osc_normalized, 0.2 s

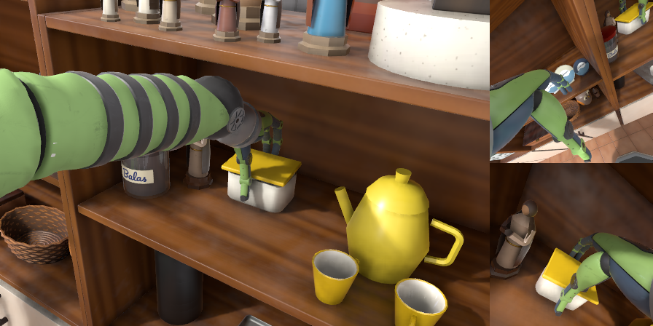R 744 -385 58, 35 0 -94, 93 8 35, 98, tips 15 -15 142, 24 98 143, 6 98 144. L 441 -6 123, 0 0 -100, -100 0 0, 118, tips 15 27 141, 23 -110 144, 6 -110 144. Camera 165 -686 408, 77 44 -46, 52 -85 6

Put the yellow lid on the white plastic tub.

[-0.002, 0.001, -0.023, -0.002, 0.020, -0.006, -0.22, 0.001, 0.014, 0.005, -0.004, 0.013, 0.006, 0.002, 0.003, 0.007, 0.000, 0.000, 0.000, 0.000, 0.000, 0.000, -1.00, 0.000, 0.000, 0.000, 0.000, 0.000, 0.000, 0.000, 0.000, 0.000]
